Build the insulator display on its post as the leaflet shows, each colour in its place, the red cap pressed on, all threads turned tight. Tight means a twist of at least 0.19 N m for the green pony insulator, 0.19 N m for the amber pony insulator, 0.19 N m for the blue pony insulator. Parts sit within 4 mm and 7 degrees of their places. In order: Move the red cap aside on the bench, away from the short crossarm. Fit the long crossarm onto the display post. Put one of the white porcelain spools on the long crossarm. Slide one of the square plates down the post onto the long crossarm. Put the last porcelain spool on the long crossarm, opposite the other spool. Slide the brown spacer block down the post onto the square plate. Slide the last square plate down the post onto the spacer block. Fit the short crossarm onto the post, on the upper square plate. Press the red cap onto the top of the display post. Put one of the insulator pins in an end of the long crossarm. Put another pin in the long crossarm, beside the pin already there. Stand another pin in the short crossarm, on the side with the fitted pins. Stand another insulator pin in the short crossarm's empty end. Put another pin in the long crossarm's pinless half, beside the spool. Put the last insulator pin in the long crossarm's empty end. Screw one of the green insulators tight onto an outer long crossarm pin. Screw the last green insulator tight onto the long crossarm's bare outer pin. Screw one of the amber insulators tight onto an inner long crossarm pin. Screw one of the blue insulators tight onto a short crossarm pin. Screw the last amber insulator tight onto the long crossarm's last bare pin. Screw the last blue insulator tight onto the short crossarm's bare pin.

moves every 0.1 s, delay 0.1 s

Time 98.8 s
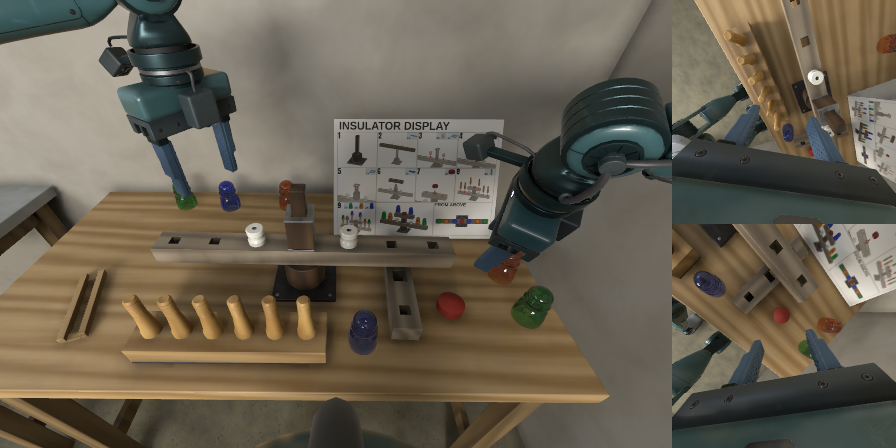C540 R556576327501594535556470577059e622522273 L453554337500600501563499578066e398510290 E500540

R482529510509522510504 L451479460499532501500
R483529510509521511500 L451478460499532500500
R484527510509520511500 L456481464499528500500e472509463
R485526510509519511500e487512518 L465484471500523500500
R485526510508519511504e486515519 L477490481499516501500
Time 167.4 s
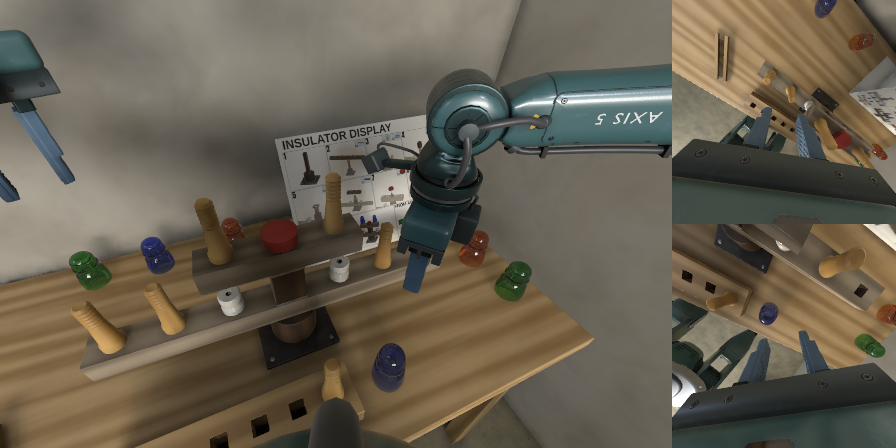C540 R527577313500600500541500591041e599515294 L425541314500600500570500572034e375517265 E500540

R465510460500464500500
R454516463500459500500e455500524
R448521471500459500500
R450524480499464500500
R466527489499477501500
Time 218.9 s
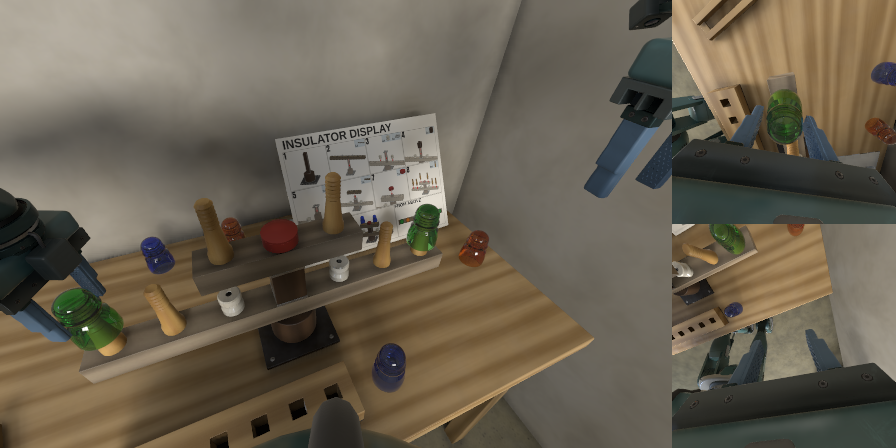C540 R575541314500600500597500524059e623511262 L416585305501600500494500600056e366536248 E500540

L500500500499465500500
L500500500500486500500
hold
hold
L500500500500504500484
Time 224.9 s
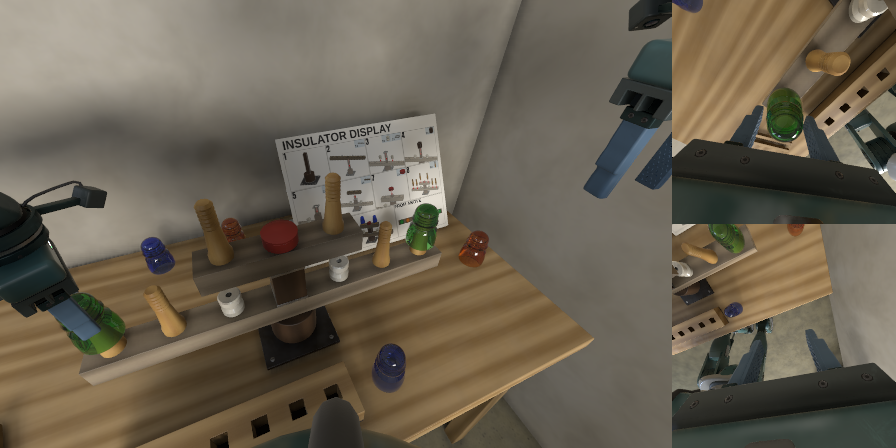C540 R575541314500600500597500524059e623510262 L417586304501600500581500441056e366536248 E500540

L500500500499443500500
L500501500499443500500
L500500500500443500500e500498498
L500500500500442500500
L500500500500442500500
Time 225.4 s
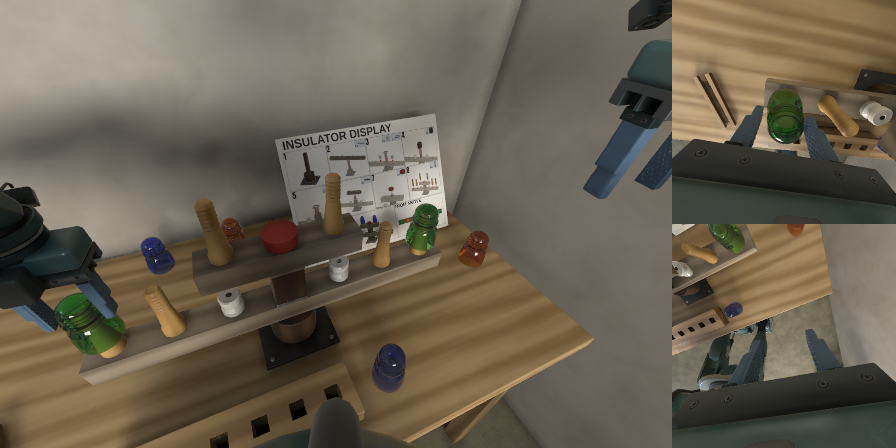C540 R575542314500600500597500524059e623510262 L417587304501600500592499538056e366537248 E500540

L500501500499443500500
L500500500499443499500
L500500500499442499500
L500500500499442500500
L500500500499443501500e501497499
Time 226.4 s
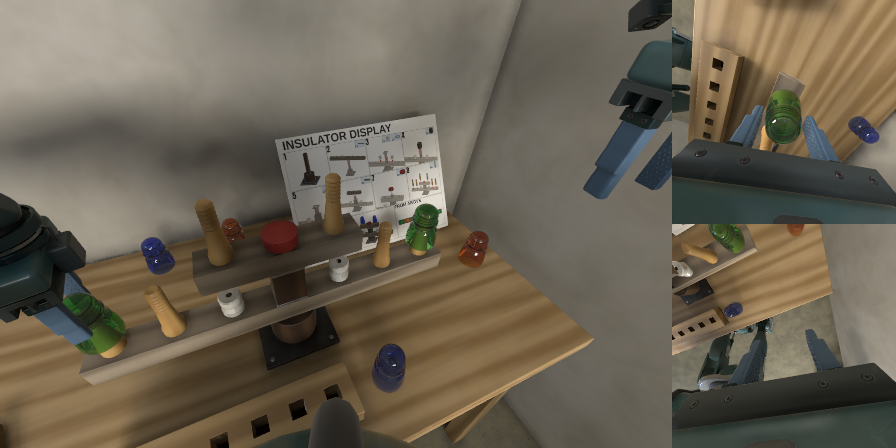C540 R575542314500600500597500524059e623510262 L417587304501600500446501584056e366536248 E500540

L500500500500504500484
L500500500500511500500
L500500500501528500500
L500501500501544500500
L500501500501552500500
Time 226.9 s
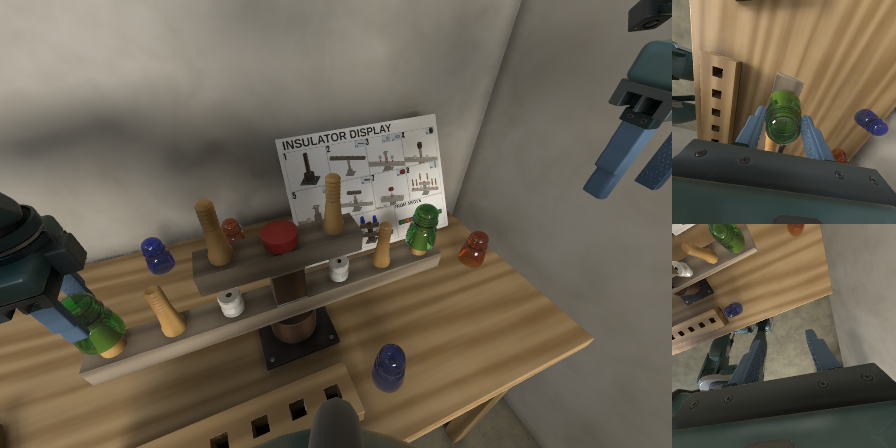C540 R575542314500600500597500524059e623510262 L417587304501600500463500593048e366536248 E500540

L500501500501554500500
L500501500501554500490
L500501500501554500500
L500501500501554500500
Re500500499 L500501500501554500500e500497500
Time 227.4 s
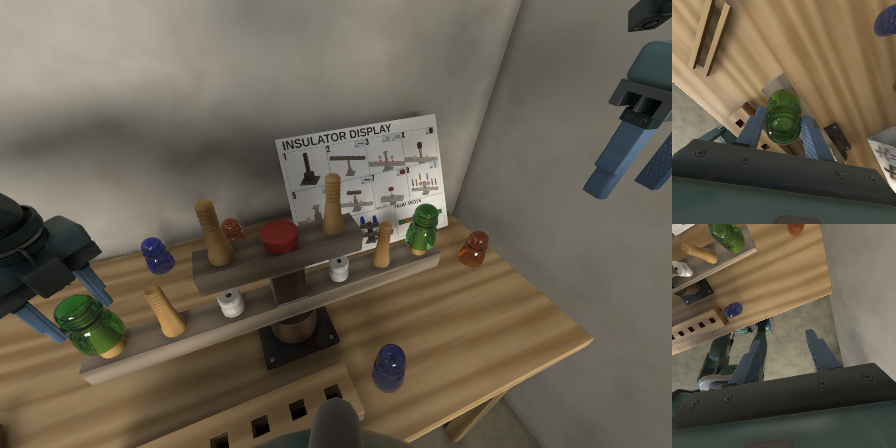C540 R575542314500600500597500524059e623510262 L416587304501600500554499584048e366537248 E500540

L500501500500554500500
L500501500500554500500
L500501499501554500500
L500501499501554500500
L500501499500554500500
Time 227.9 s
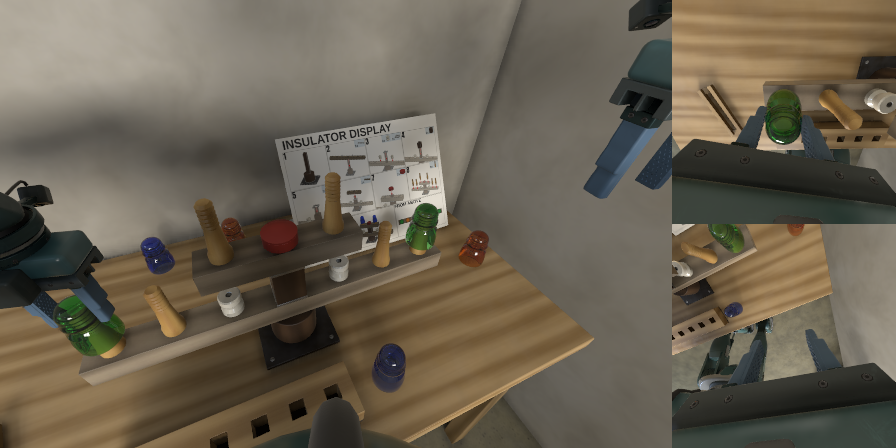C540 R575541314500600500597500524059e623510262 L417587304501600501600499504048e366536248 E500540

L499501500500554500500
L499501500500554500500
L499501500500554500500
L499501500500554500500
L499501500500554500500e501497500
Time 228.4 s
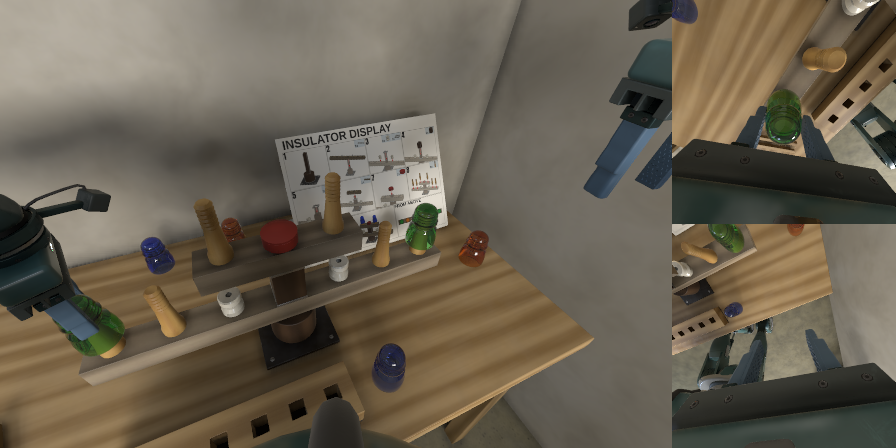C540 R575541314500600500597500524059e623510262 L417587304501600501561500420048e366537248 E500540

L499501499501554501500
L499501499501555501500
L499501500500554501500
L499501500500554500500
L499501500500554500500
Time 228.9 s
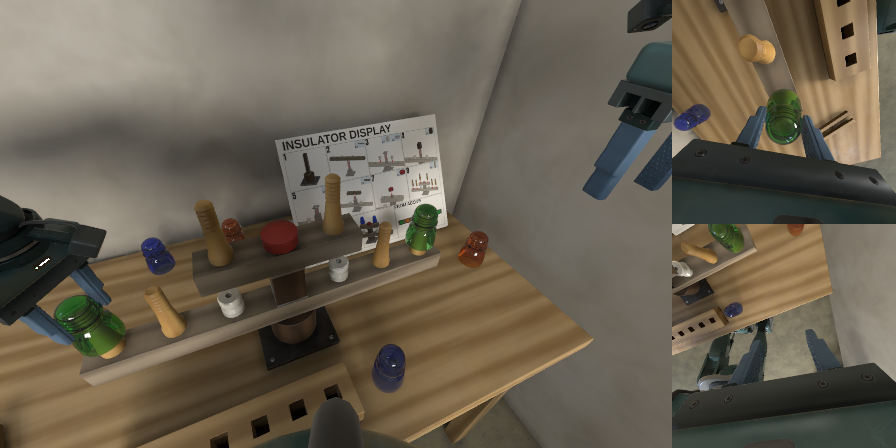C540 R575542314500600500597500524059e623510262 L417588304501600501469501405048e366537248 E500540

L499501500501554500500
L500501500501554501500
L500501500501554501500
L500501500500555501500
Re499500500 L499501500500555500500e500497500
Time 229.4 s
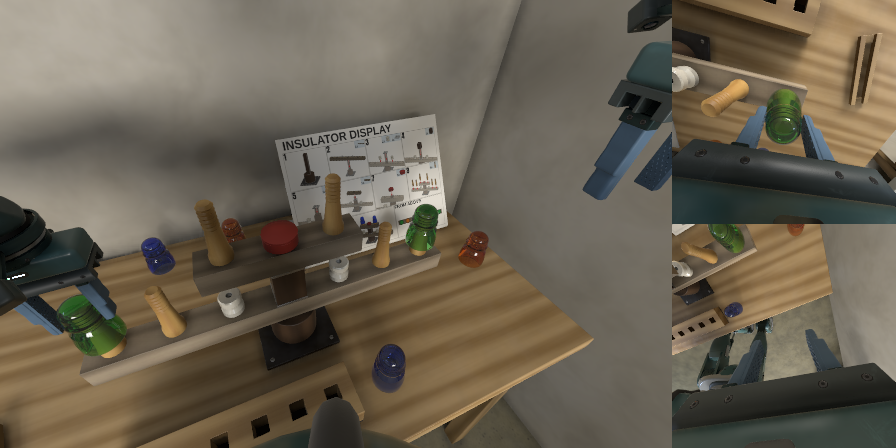C540 R575542314500600500597500524059e623510262 L417588304501600501404501471048e366537248 E500540

L499501500500554500500
L499500500501550500500
L500500500501533501500
hold
hold
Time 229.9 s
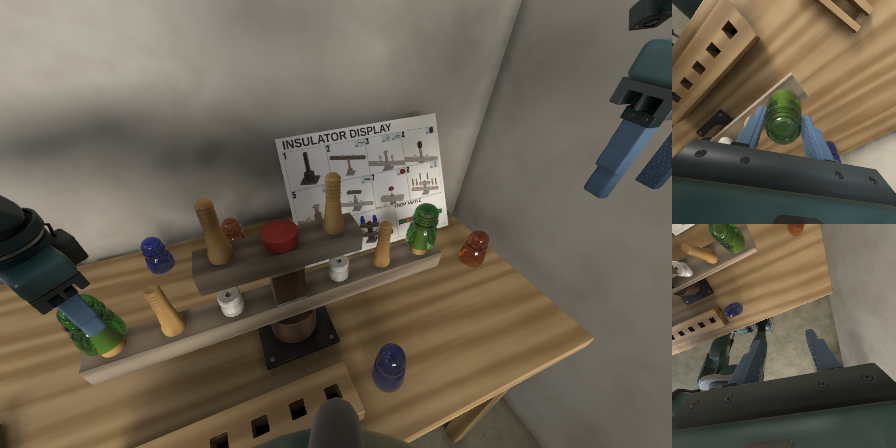C540 R575541314500600500597500524059e623510262 L417588304502600500415501553048e366536247 E500540

L500500501500500500500
hold
hold
L500500500500493500510
L500500500500484500508
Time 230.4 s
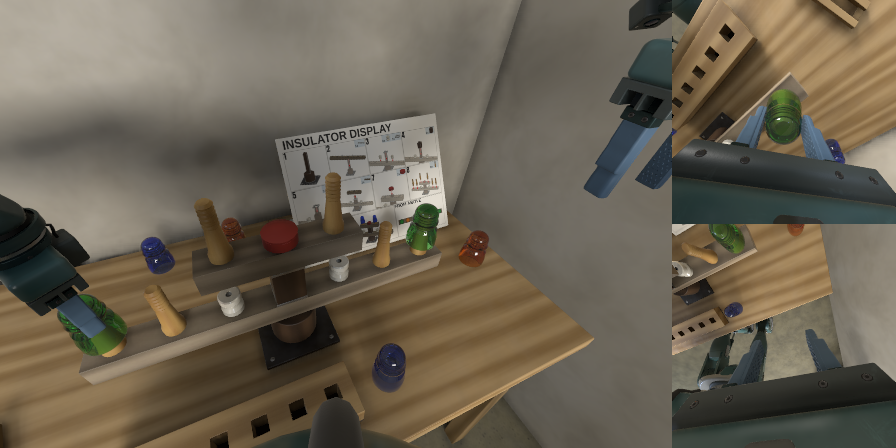C540 R575541314500600500597500524059e623510262 L417588304501600500416501555048e366536248 E500540

L500500500500469500500
L500500500499455500500
L500500500499447500500
L500500500499445500500
L500500500499445500500
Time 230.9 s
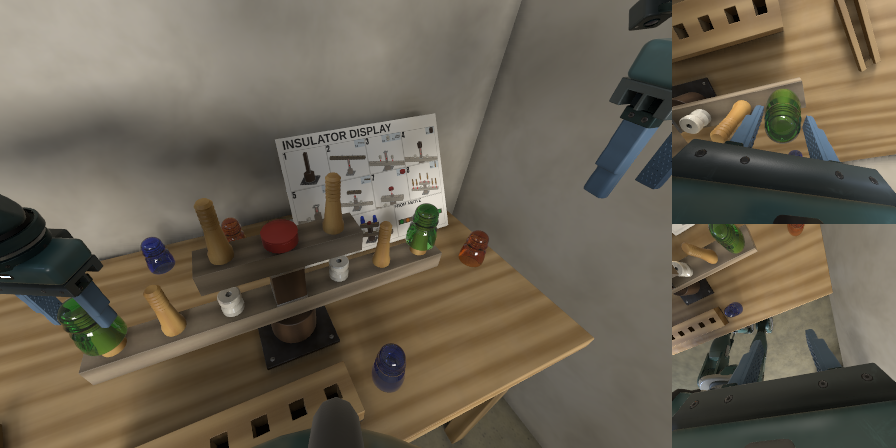C540 R575541314500600500597500524059e623510262 L417588304501600500400501497056e366537248 E500540

L500500500499445500500
L500501500499445500500e501497499
L500500500499445501500
L500500500499445501500
L500500500500445500500
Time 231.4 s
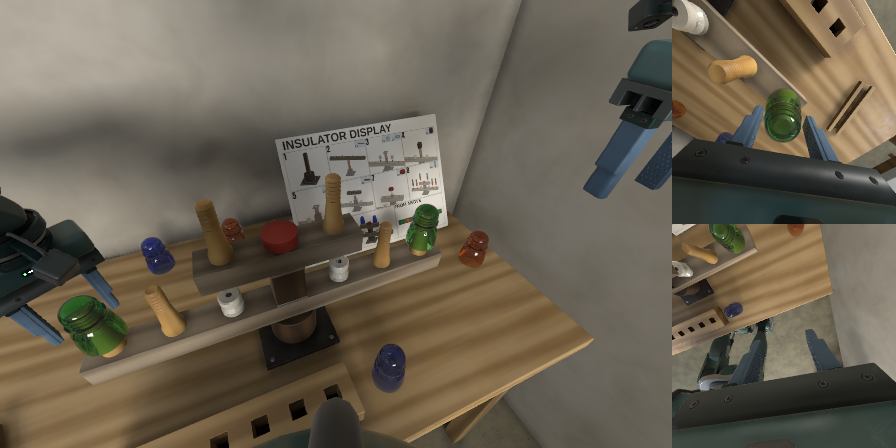C540 R575542314500600500597500524059e623510262 L417588304501600500447501415056e366536248 E500540

L500500500500445500500
L500500499499445500500
L500500500499445500500
L500500500499448500500
L500500500500466500500
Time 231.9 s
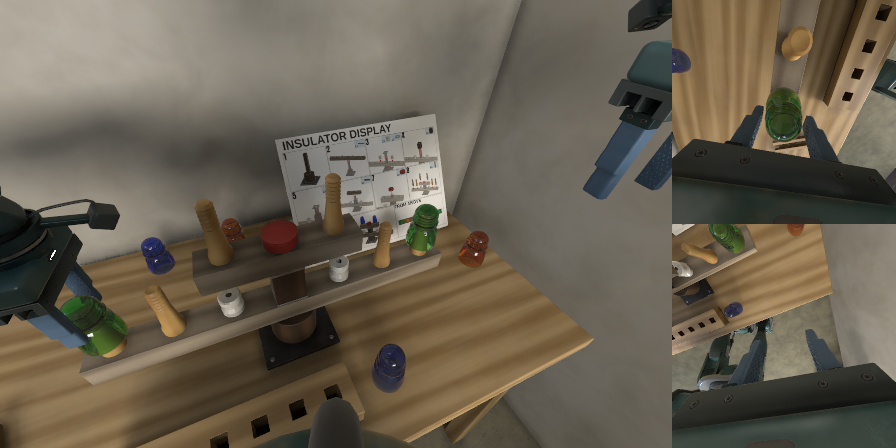C540 R575542314500600500597500524059e623510262 L417588304501600500540500409056e366537248 E500540

L500500500
L500500500500498500500
hold
L500500500500501500484
L500500500500504500500
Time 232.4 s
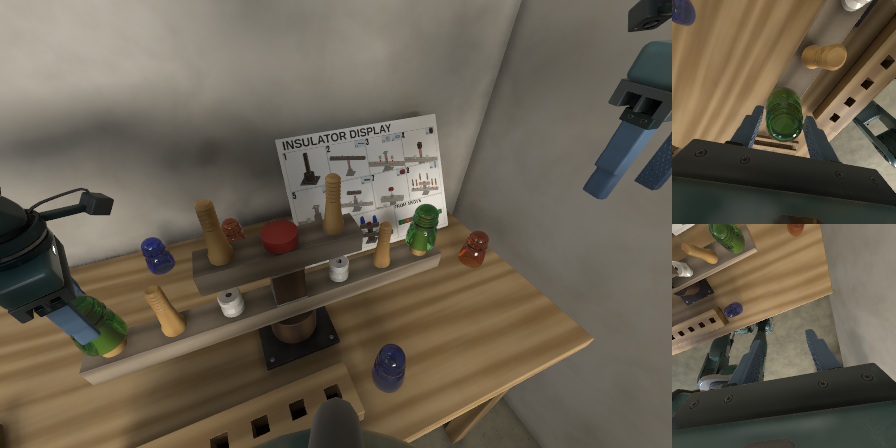C540 R575542314500600500597500524059e623510262 L417588304501600500566500425056e366537248 E500540

L500500500500510500500
L500500500500526500500
L500500500500541500500
L500500500501548500492
L500500500501550500500
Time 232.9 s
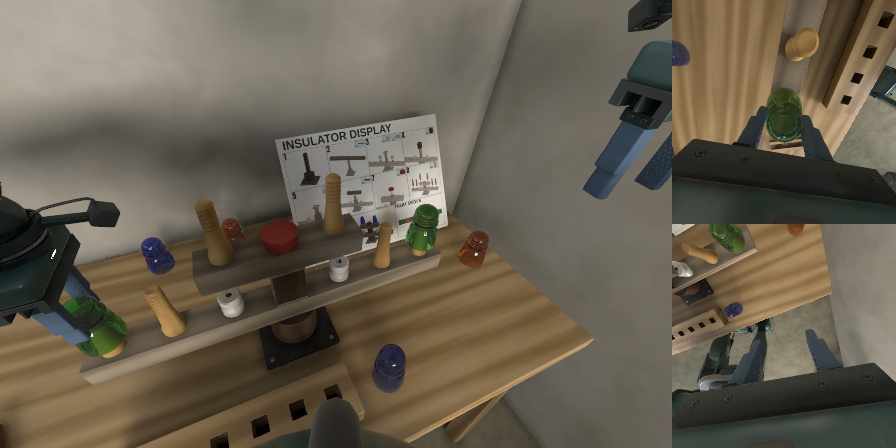C540 R575542314500600500597500524059e623510262 L417588304501600500529500404046e366537248 E500540

L500500500501550500500
L500500500501550500500
L500500500501550500500
L500500500501549500500
L500500500500541500500
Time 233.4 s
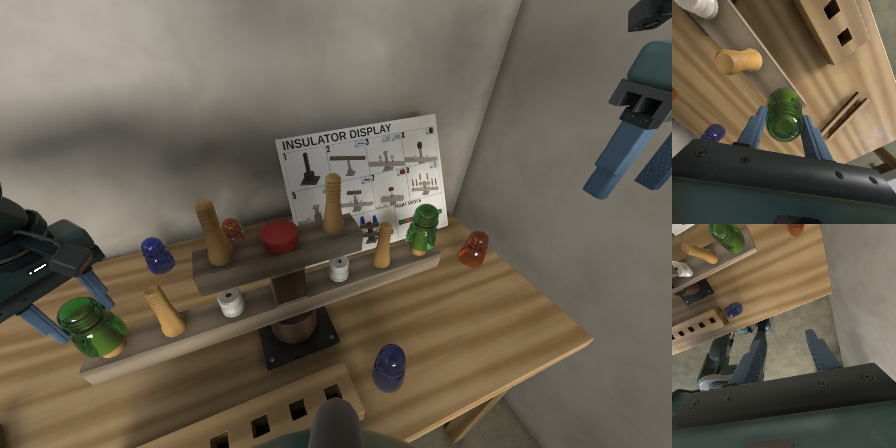C540 R575542314500600500597500524059e623510262 L417588304501600500444501417046e366538248 E500540

L500500499500532500500
L500500499500518499500
L500500499500508499500
hold
L500500499500501500500
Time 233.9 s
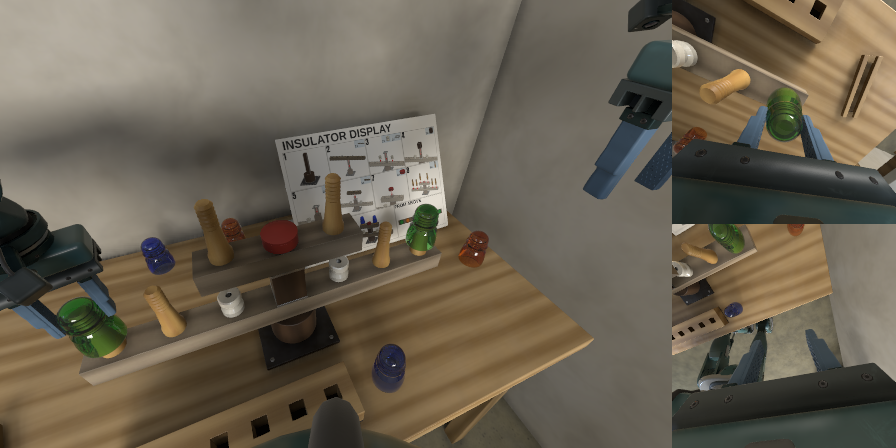C540 R575542314500600500597500524059e623510261 L417588305501600500417501444046e366538248 E500540

hold
hold
L500500499500501500513
hold
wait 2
L500498500
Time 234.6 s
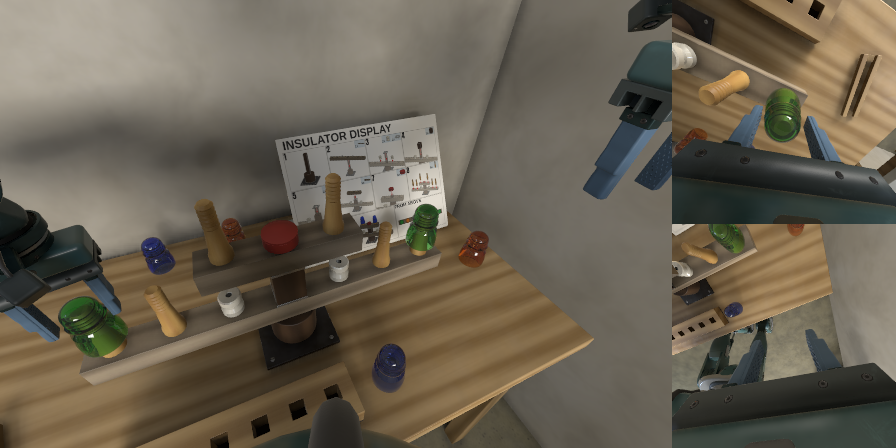C540 R575542314500600500597500524059e623510262 L417588304501600500417501444059e366538248 E500540

L500485500
L501470503e502491504
L504462517501499501503
L508462534503498502504
L512471551503497503500
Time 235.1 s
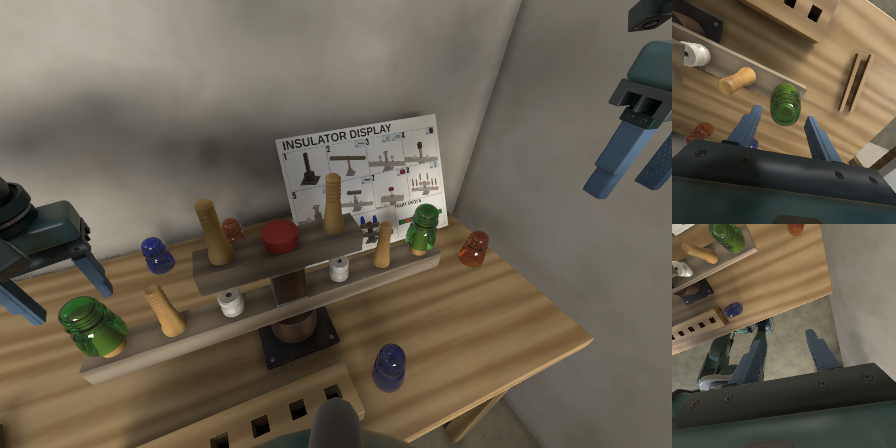C540 R575542314500600500597500524059e623510262 L417578307500600501417501444062e367535251 E500540

L515481561504497504500
L516490565505497505500e527482551
L515494563506497505500e529484545
L512497553505497504500
L510500544504498503500
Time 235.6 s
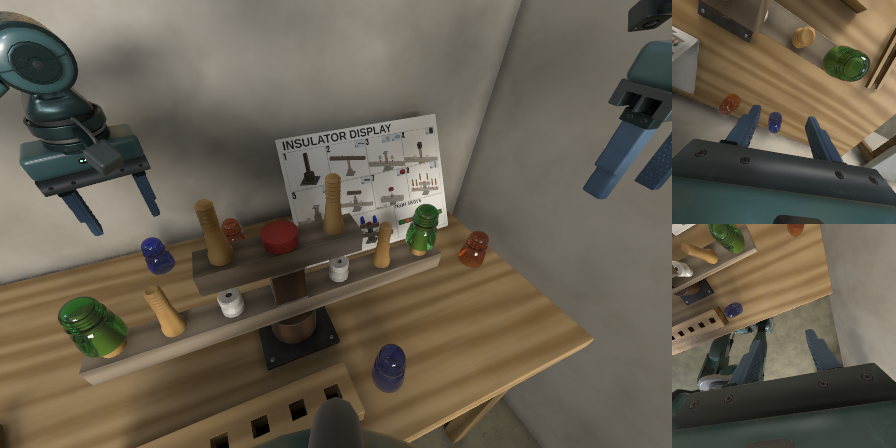C540 R575542314500600500597500524059e623510262 L424569337493599508420499440063e379526276 E500540

L510506545504498503500
L511513551505497503500
L513525555506497504500e533505532
L512536554506497505500e536510532
L511546550506497505500e535517528
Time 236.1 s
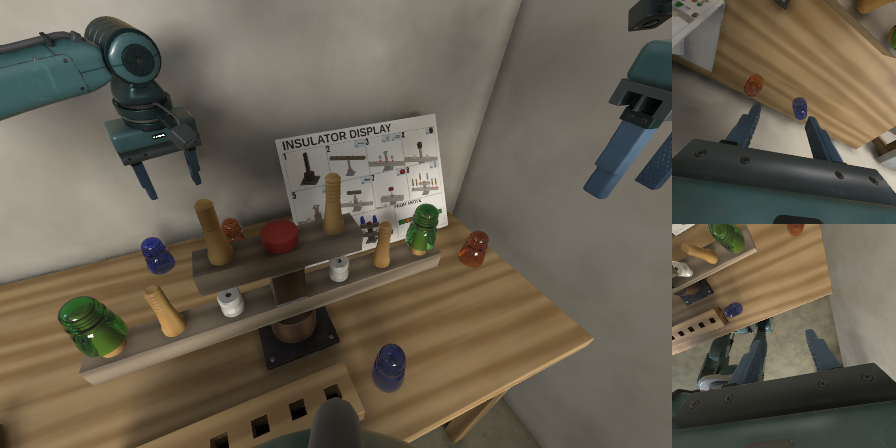C540 R575542314500600500597500524059e623510262 L430573362486598515423499436063e394525293 E500540

L509552546506496504500e535523525
L508553541506497504500
L507550535506497504500
L504543522
L501534510
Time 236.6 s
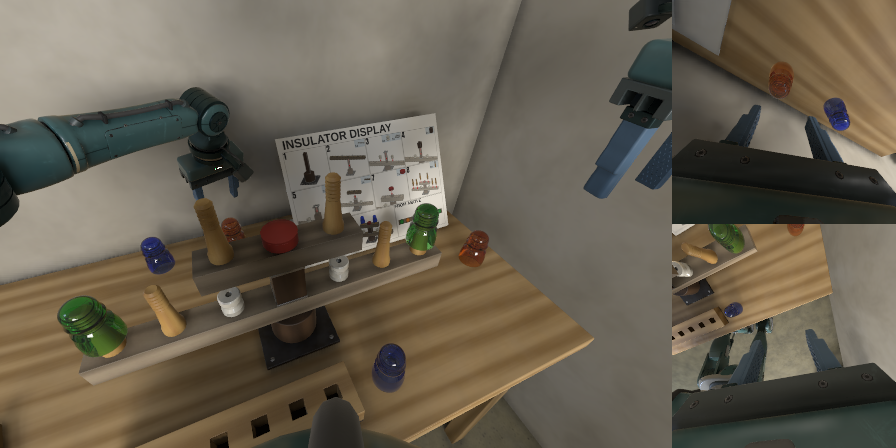C540 R575541314500600500597500524059e623510262 L435597385478595523427499432063e413536306 E500540

L499519503502500501500
L500507501
L500501500
hold
L499502500
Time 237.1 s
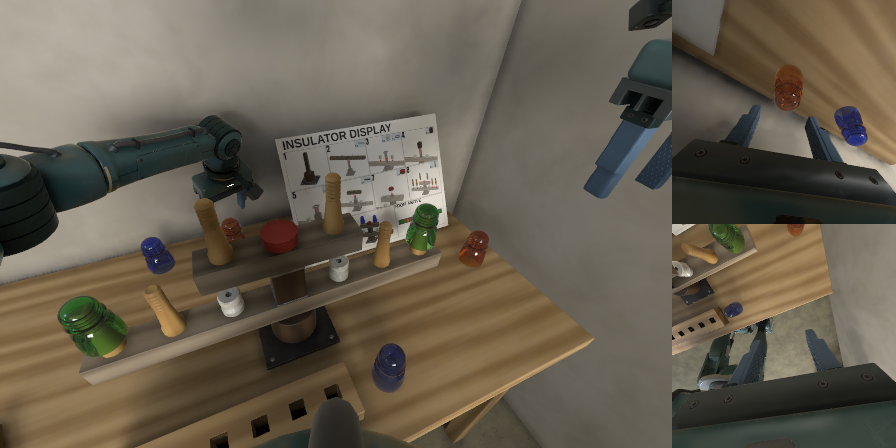C540 R575541314500600500597500524059e623510262 L435606387476594525427500431063e416541307 E500540

L498509500
L497518500499500499500
L497525500
L499527500500500500500
L500522500
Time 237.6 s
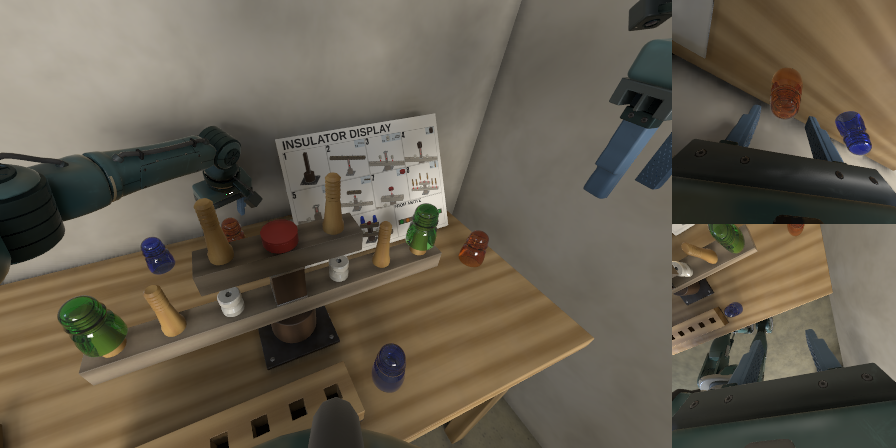C540 R575541314500600500597500524059e623510262 L434612387477594524427500431063e416545307 E500540

L500515500
L499508500
hold
hold
L501499500500500500460
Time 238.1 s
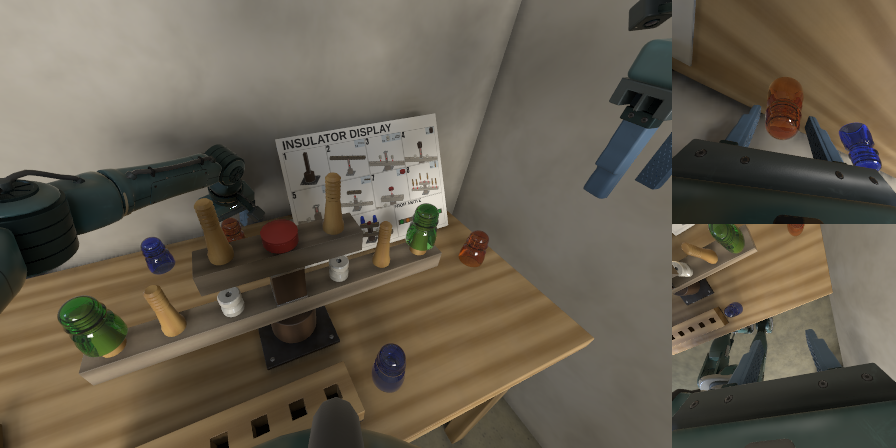C540 R575541314500600500597500524059e623510262 L434619387476594525427500431063e418549307 E500540

L500499500500500500460
L500500500500500500460
L500500500500500500460
L500500500500500500490
L500500500500500500490
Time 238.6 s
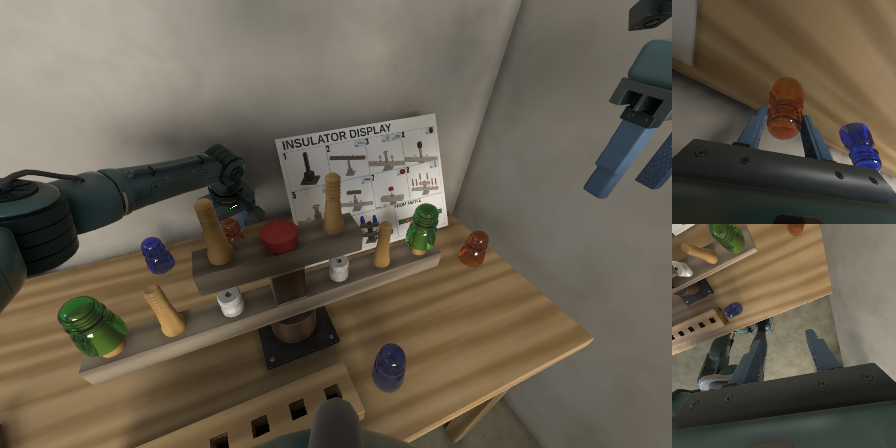C540 R575541314500600500597500524059e623510262 L434619387476594525427500432046e418549307 E500540

L500500500500500500490
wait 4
L500485500500499499500e497490500
L500471499500497499500e494482499
L500462495502489496500e487478496
L501466488502480492500e483482494
L500469486502475490500e482485493
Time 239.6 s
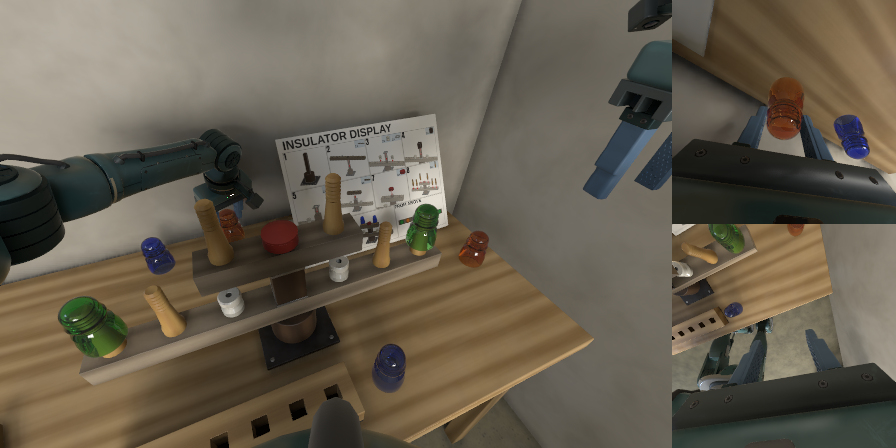C540 R575542314500600500597500524059e623510262 L434610386477594524432502427046e415543307 E500540

L501473485502473489500e484489494
L501474485502472490500e485489493
L501473485501471490500e486488492
L501473484500470490500e487489492
L501472484500469489500e486489491
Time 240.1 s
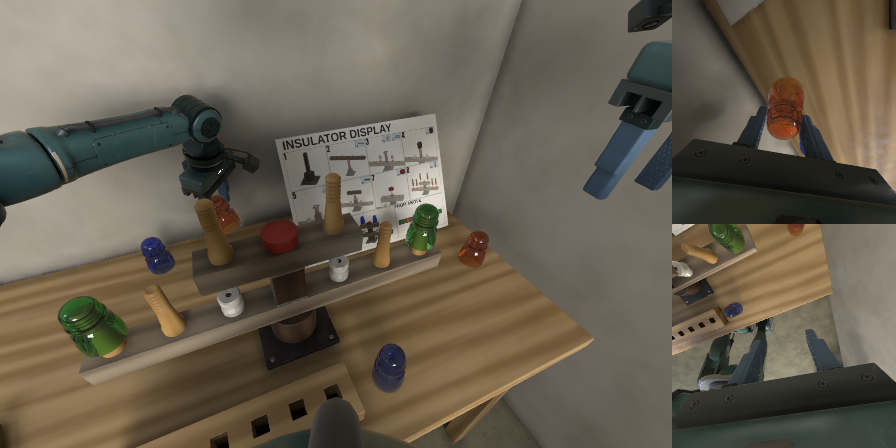C540 R575542314500600500597500524059e623510262 L435596379485597519476515404046e407537303 E500540

L501473483500468490500e486489490
L501471483499468490500
L501470482498466490500
L501469482497465490500
L501469480496464491500
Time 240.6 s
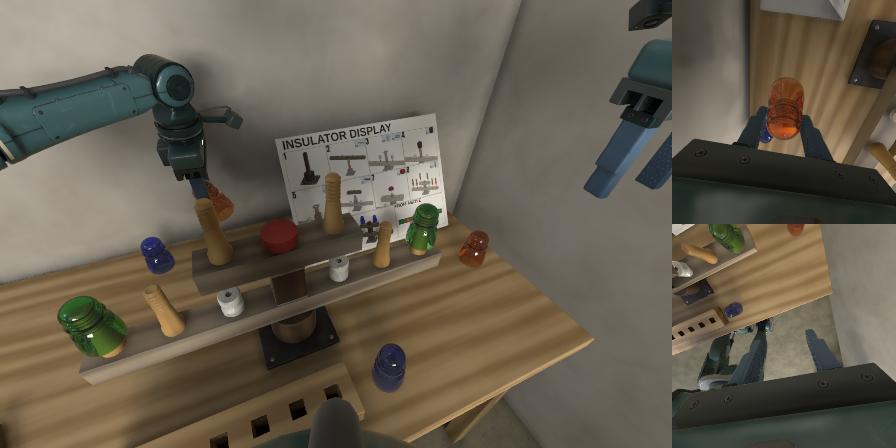C540 R575541314500600500597500524059e623510262 L435581370495599513535514407046e400531298 E500540

L501469479496463491500e489487490
L501472477495462492500
L501475476494462492500
L501479474493462493500
L501483472493463493500
